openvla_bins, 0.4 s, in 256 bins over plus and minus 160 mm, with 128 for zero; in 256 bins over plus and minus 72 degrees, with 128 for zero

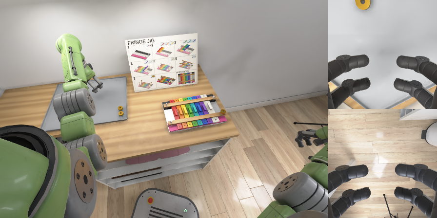R 564 167 547, 0 60 80, -20 -79 59, 34, tips 18 -25 130, 18 24 130, -18 24 130, -18 -25 131. L -396 -116 786, 0 59 81, -87 -40 29, 35, tips 18 25 130, 18 -25 131, -18 -25 131, -18 25 130. Base. Camera 657, 0 -59 -80

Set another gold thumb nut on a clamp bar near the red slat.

129 128 129 128 128 128 68 128 128 128 128 128 128 128 128 128 128 128 128 129 128 128 128 128 128 69 128 128 128 128 128 128 128 128 128 128 128 128 137 57 143
